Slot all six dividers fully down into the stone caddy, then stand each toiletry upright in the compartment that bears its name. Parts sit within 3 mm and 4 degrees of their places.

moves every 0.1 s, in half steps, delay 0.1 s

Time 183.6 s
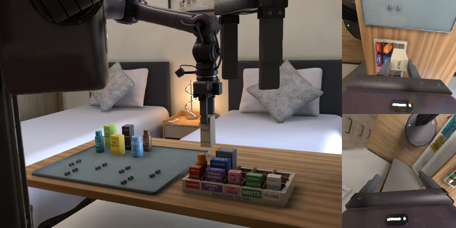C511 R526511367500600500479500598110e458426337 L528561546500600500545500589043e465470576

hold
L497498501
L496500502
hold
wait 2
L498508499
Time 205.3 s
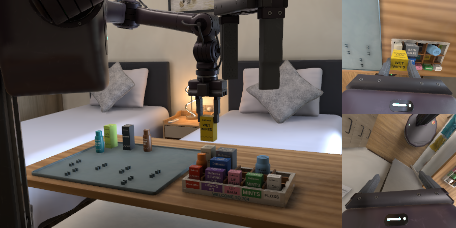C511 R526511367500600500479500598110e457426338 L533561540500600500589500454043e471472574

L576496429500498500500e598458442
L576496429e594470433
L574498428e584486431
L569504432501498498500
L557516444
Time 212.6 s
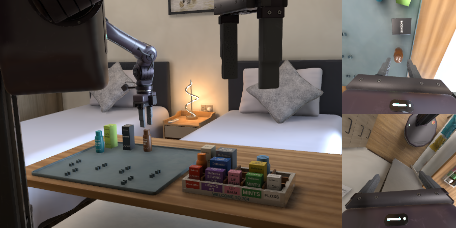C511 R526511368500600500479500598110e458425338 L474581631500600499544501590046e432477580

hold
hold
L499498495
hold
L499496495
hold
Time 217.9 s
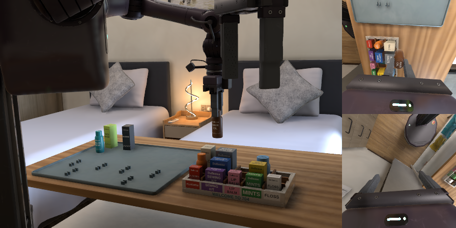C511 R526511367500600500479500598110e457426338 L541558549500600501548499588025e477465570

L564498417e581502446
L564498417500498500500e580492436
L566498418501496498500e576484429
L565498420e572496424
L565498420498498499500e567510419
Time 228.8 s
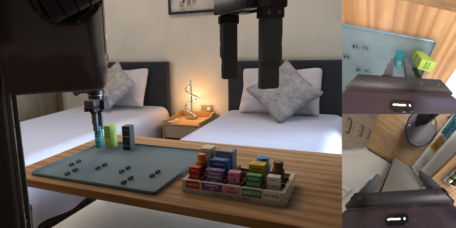C511 R526511368500600500479500598110e458425338 L425582632500600500537500593025e403476570

L521418477e477466484
L539432463e482456487
Re500500500 L556448450e488452488
L570466437500502500500e495454490
L577480427e500474496
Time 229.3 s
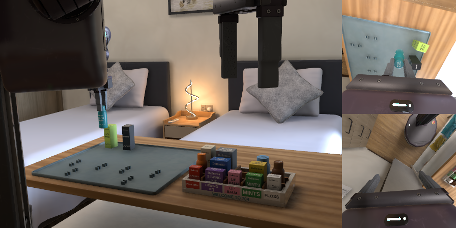C511 R526511368500600500479500598110e458426338 L435561623500600500537500593025e397464565

L579488426e506480501
L579496426498502499500
L579498424
L579496426
L578496428501502498500e531500519
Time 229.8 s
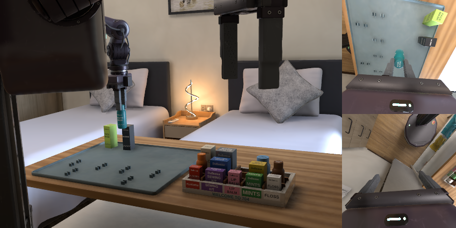C511 R526511368500600500479500598110e458425338 L455559605500600500539500592025e399462566

L580496425
L579498424498502499500
L579496426
L579496426500502500500
L578498425500502500500
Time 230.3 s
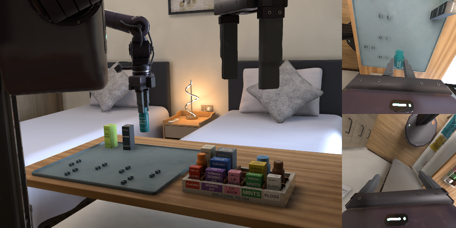C511 R526511368500600500479500598110e458425338 L478559585500600500540500592025e409465573

L578498425
L576496429500502500500
L564496440
L548498455
L541498459498502499500
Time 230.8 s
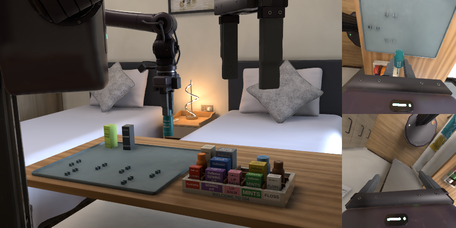C511 R526511368500600500479500598110e458425338 L500558564500600500542500591025e432475580

Re504500500 L546496455e562508505
L560496443e585500502
L579494431501502498500e608498495
L580498425e613494487
L579498424500502500500e611482478
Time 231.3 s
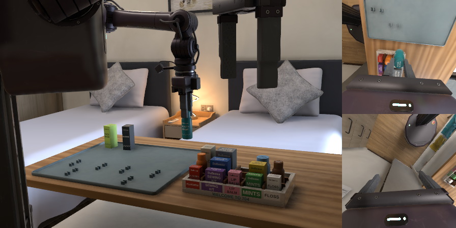C511 R526511368500600500479500598110e458425338 L517558549500600500543500590025e455476579

Re504498500 L579496424e610470468
L577496427e606462456
L576496429500502500500e602456447
L571498433e592454441
L563506442e576474443
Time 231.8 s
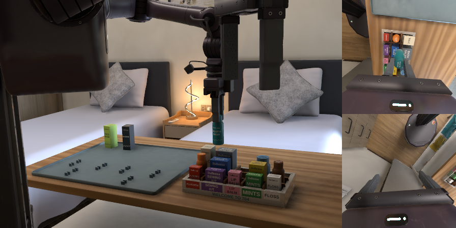C511 R526511367500600500479500598110e457426338 L540558529500600500544500590025e484465566

L547514456499502497500e555496456
L527522474e533510473
L512520488
hold
L497500501
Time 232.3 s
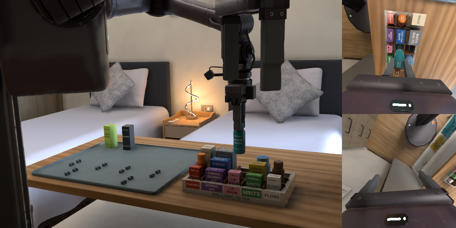C511 R526511367500600500479500598110e457426338 L549562520500600500545500589025e492466559

L497500501500500500500
L497500501
L497502501
L497510501
L497526501
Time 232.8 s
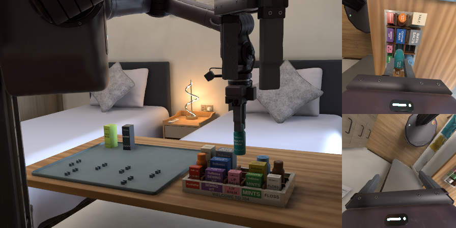C511 R526511367500600500479500598110e457426338 L549563520500600500545500589025e492466559

L496548502
L496564502
L496572502
L497570501
L497554501
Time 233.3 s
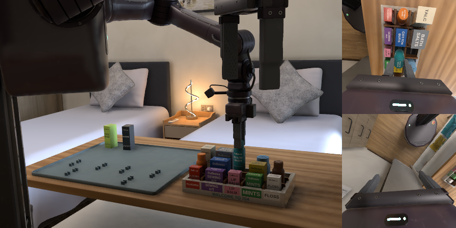C511 R526511367500600500479500598110e457426338 L549577520500600500545500589025e494473558

L497536501e509514489
L497522501
L497512501500500500511
L497506501
L497504501
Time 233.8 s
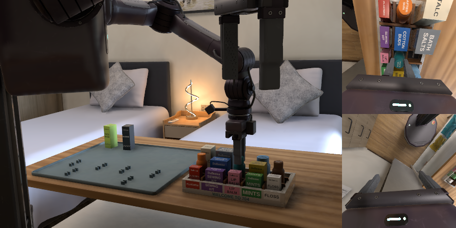C511 R526511367500600500479500598110e457426338 L549587520500600500545500589025e496478555

hold
hold
hold
hold
hold
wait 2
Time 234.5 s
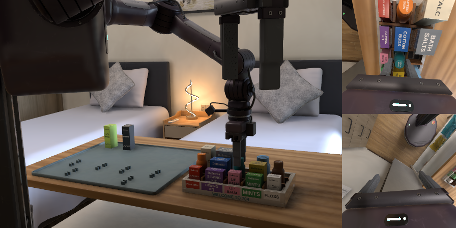C511 R526511367500600500479500598110e457426338 L549588520500600500545500589036e496478555

L498498503
L497498505
hold
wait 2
L497484501
L497468501
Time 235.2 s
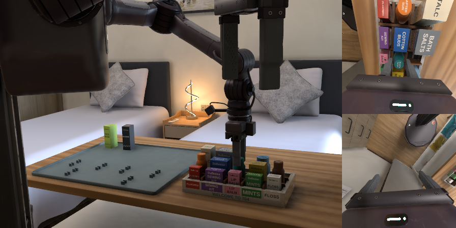C511 R526511367500600500479500598110e457426338 L549587521500600500545500589036e496478556

L495456504
L488454512500500500528
L470464534
L450480559500498500500
L437492577e433488553
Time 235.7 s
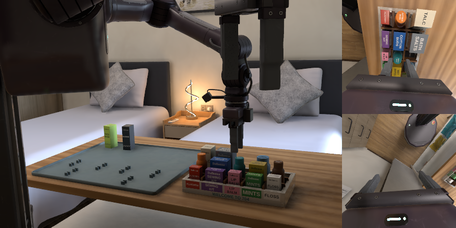C511 R526511367500600500479500598110e457426338 L545577526500600500545500589037e487473564

L433496584500498500500e428488550
L431498584500496500500e425494543
L431500584e420494540
L430500581500498500500
L432498582500498500500
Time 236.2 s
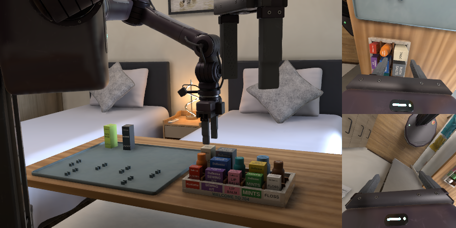C511 R526511367500600500479500598110e458425337 L526576549501600500542500591064e464471576

L431500584e411516523
L431498584500496500500
L431498584
L432498582502498501500
L432498582502498501500
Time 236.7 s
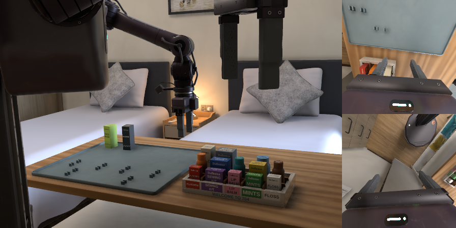C511 R526511368500600500479500598110e457426338 L508576572501600499540500592064e439474580

L434498582500496500500
L433498581
L432498582502498501500
L432498582502498501500
L430500581500496500500
